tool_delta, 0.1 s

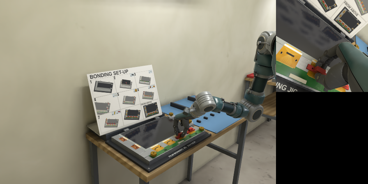R 210 518 982, -2 100 2, -62 -3 78, 11, tips 15 34 124, 24 59 126, 7 60 125, -10 43 56, -22 42 51. Base. Camera 565, 0 30 95, 100 -1 0

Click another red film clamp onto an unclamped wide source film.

R500500500500500500506t500495500i500505500m500504500r500499502l501499501 B500500500
